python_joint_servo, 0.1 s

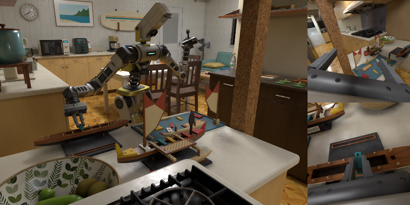R joints -39 22 77 92 -100 62 -49, 147 -678 844, 73 -30 -62, -38 -93 0, 17. L joints 19 39 45 138 -68 84 -27, 310 239 1211, 57 -82 -7, -77 -50 -38, 110. Torso joints 396. Base. Camera 1042 -1322 1276, -54 79 -29, 82 57 0
right.servo_j([-0.682, 0.382, 1.344, 1.610, -1.739, 1.080, -0.847])
right.gripper.move(0.017)
left.servo_j([0.331, 0.676, 0.793, 2.409, -1.193, 1.473, -0.472])
left.gripper.move(0.110)
torso.move(0.396)
base.move(0.000, 0.000, 0.000)

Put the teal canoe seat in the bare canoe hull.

right.servo_j([-0.679, 0.380, 1.340, 1.604, -1.739, 1.075, -0.854])
right.gripper.move(0.000)
